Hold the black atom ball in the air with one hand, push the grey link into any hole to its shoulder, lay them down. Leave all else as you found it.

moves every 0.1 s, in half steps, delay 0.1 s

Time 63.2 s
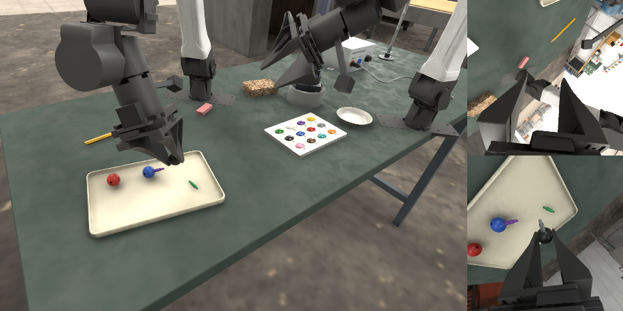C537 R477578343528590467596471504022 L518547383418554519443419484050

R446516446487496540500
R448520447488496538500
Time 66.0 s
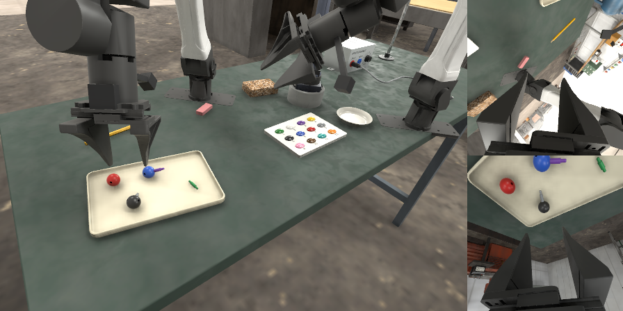C537 R463569334503591459600501508050 L518547383418554519443419484050

R498490499
R499492498498500501500
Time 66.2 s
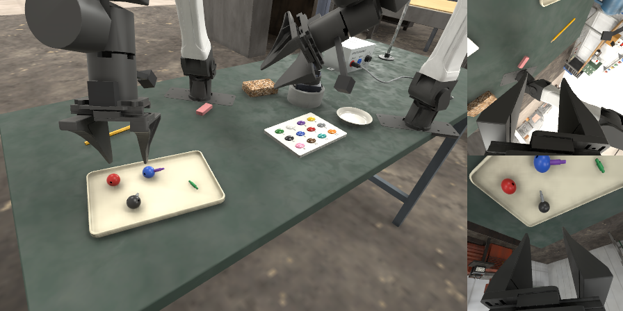C537 R463569334503592460600501508050 L518547383418554519443419484050

hold
hold
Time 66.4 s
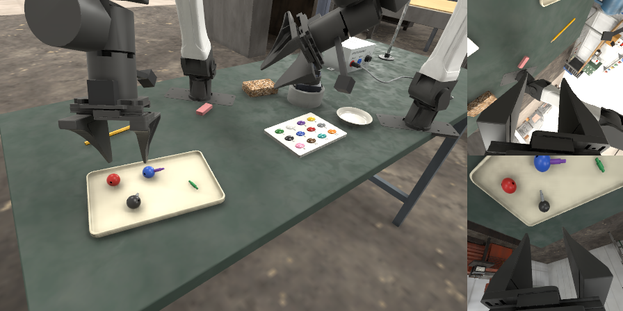C537 R463569334502591460600501509050 L518547383418554519443419484050

hold
hold
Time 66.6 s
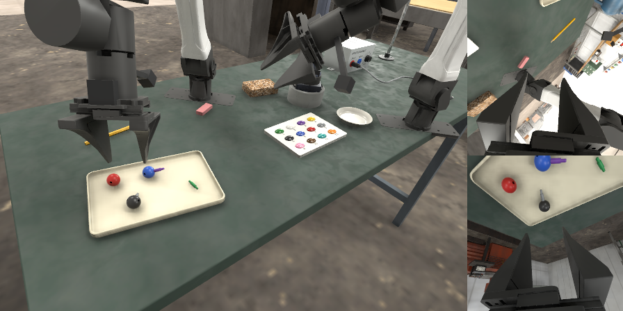C537 R463569334502591459600501508050 L518547383418554519443419484050

hold
hold
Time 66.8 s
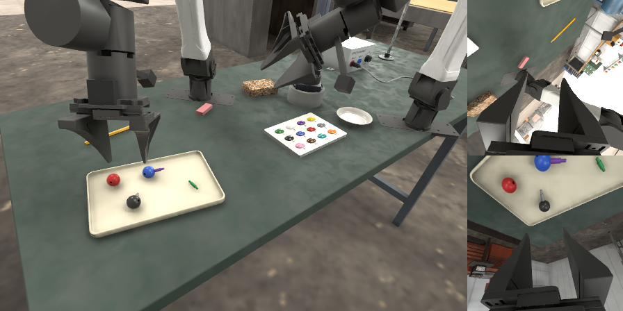C537 R463569334502591460600501508050 L518547383418554519443419484050

hold
hold
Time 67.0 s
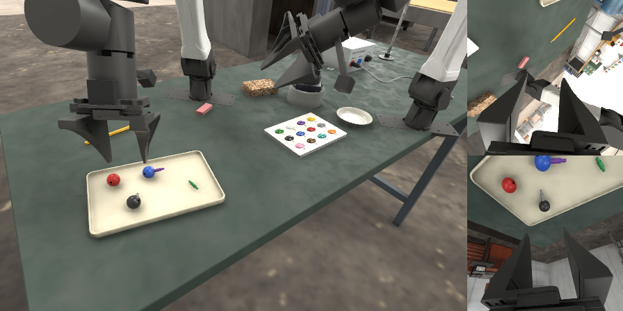C537 R463569334502591460600501508050 L518547383418554519443419484050

done
